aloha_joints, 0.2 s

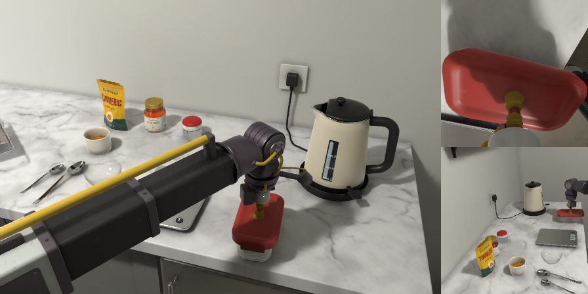R joints 79 93 130 144 0 -93 25, 193 -740 971, 0 0 -100, -97 24 0, 0. Torso joints 626. Camera -372 -346 1589, 75 -39 -54, -47 -88 0
[1.380, 1.621, 0.130, 0.144, -0.003, -1.623, 0.432, 0.00, 0.626]

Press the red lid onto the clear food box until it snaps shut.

[1.380, 1.627, 0.130, 0.144, 0.000, -1.626, 0.432, 0.00, 0.626]
